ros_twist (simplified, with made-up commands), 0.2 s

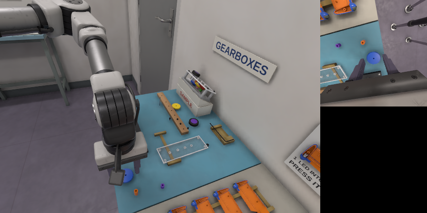R 410 -341 28, 0 0 -100, -75 66 0, 51. Base. Camera 241 -512 444, 70 33 -63, 47 -88 5

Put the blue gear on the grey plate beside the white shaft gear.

twist: {linear: {x: -0.001, y: 0.000, z: -0.041}, angular: {x: 0.00, y: 0.00, z: 0.00}}
gripper: {position: 0.051}
cmd_vel: {linear: {x: 0.000, y: 0.000}, angular: {z: 0.00}}
